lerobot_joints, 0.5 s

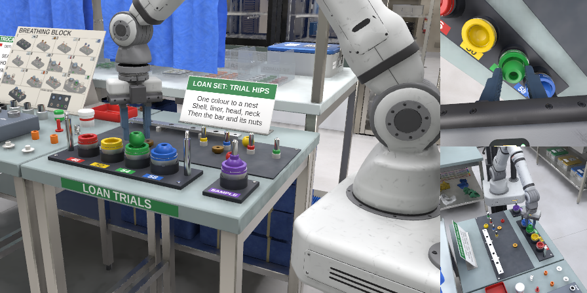R joints -15 30 100 0 49 46, 582 139 81, 1 0 -100, -51 -86 0, 35. Torso joints 421. Camera -105 752 359, 57 -76 -32, -80 -60 2
{"j1.pos": -15.0, "j2.pos": 30.0, "j3.pos": 100.3, "j4.pos": -0.3, "j5.pos": 49.4, "j6.pos": 45.7, "grip.pos": 31, "t1.pos": 420.8}

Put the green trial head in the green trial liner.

{"j1.pos": -15.1, "j2.pos": 30.6, "j3.pos": 100.9, "j4.pos": -0.3, "j5.pos": 48.2, "j6.pos": 45.8, "grip.pos": 26, "t1.pos": 420.8}
